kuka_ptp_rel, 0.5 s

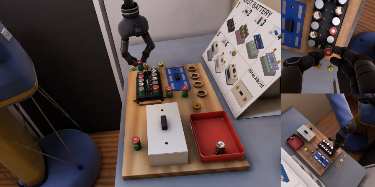R joints -25 131 21 128 -58 21 -11, 576 -410 120, 0 0 -100, -95 30 0, 14, tips 0 -19 176, 15 19 178, -15 16 177. Torso joints 539. Base. Camera 286 -1038 515, 30 71 -64, 86 -50 -15

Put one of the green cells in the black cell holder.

PTP_REL {A1 -3.41, A2 -0.30, A3 -0.52, A4 0.28, A5 1.89, A6 -3.58, A7 0.40}
GRIP(0.2)
